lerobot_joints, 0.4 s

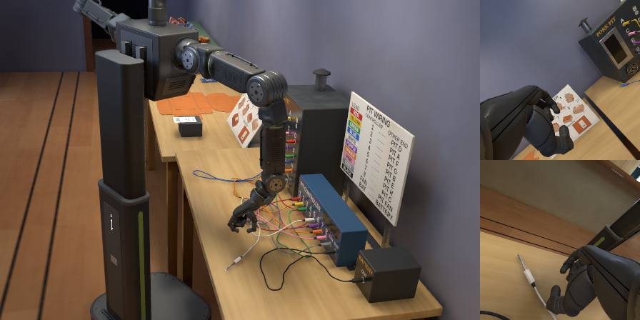R joints -3 92 -83 90 -58 37 24, 7 -525 81, -10 -21 -97, -63 77 -11, 13, tips 15 21 90, 14 58 91, 5 36 62, -8 34 55, -18 33 50. L joints 24 107 -53 135 22 -6 63, 400 298 354, 29 -17 -94, -82 47 -34, 13, tips 14 -22 90, 14 -58 92, 5 -37 62, -8 -34 55, -18 -33 50. Torso joints 931. Base. Camera -1005 -1518 994, 64 65 -42, 73 -68 5
{"right_j1.pos": -2.9, "right_j2.pos": 91.6, "right_j3.pos": -82.9, "right_j4.pos": 90.0, "right_j5.pos": -58.0, "right_j6.pos": 37.1, "right_j7.pos": 24.0, "right_grip.pos": 16, "right_thumb_x.pos": 14.5, "right_thumb_y.pos": 21.3, "right_thumb_z.pos": 90.5, "right_index_x.pos": 14.4, "right_index_y.pos": 57.8, "right_index_z.pos": 91.4, "right_middle_x.pos": 5.2, "right_middle_y.pos": 36.4, "right_middle_z.pos": 62.3, "right_ring_x.pos": -8.2, "right_ring_y.pos": 33.9, "right_ring_z.pos": 55.2, "right_little_x.pos": -17.7, "right_little_y.pos": 32.8, "right_little_z.pos": 50.0, "left_j1.pos": 24.4, "left_j2.pos": 106.7, "left_j3.pos": -53.1, "left_j4.pos": 135.2, "left_j5.pos": 21.6, "left_j6.pos": -6.5, "left_j7.pos": 63.0, "left_grip.pos": 16, "left_thumb_x.pos": 14.3, "left_thumb_y.pos": -21.5, "left_thumb_z.pos": 90.5, "left_index_x.pos": 14.3, "left_index_y.pos": -57.6, "left_index_z.pos": 91.6, "left_middle_x.pos": 5.4, "left_middle_y.pos": -36.7, "left_middle_z.pos": 62.2, "left_ring_x.pos": -8.0, "left_ring_y.pos": -34.0, "left_ring_z.pos": 55.1, "left_little_x.pos": -17.8, "left_little_y.pos": -32.9, "left_little_z.pos": 50.3, "t1.pos": 930.6, "forward.pos": 0.0, "left.pos": 0.0, "turn_left.pos": 0.0}

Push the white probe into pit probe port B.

{"right_j1.pos": 2.1, "right_j2.pos": 76.5, "right_j3.pos": -79.3, "right_j4.pos": 71.2, "right_j5.pos": -67.6, "right_j6.pos": 58.9, "right_j7.pos": 43.9, "right_grip.pos": 16, "right_thumb_x.pos": 14.6, "right_thumb_y.pos": 21.8, "right_thumb_z.pos": 90.5, "right_index_x.pos": 14.0, "right_index_y.pos": 58.0, "right_index_z.pos": 91.8, "right_middle_x.pos": 5.1, "right_middle_y.pos": 36.6, "right_middle_z.pos": 61.6, "right_ring_x.pos": -8.2, "right_ring_y.pos": 34.1, "right_ring_z.pos": 55.2, "right_little_x.pos": -17.5, "right_little_y.pos": 32.8, "right_little_z.pos": 50.0, "left_j1.pos": 24.5, "left_j2.pos": 106.6, "left_j3.pos": -53.3, "left_j4.pos": 135.2, "left_j5.pos": 21.5, "left_j6.pos": -6.5, "left_j7.pos": 63.0, "left_grip.pos": 17, "left_thumb_x.pos": 14.4, "left_thumb_y.pos": -21.4, "left_thumb_z.pos": 90.5, "left_index_x.pos": 14.3, "left_index_y.pos": -57.9, "left_index_z.pos": 91.6, "left_middle_x.pos": 5.4, "left_middle_y.pos": -36.4, "left_middle_z.pos": 62.0, "left_ring_x.pos": -8.0, "left_ring_y.pos": -33.9, "left_ring_z.pos": 54.8, "left_little_x.pos": -17.7, "left_little_y.pos": -33.0, "left_little_z.pos": 50.3, "t1.pos": 930.7, "forward.pos": 0.0, "left.pos": 0.0, "turn_left.pos": 0.0}
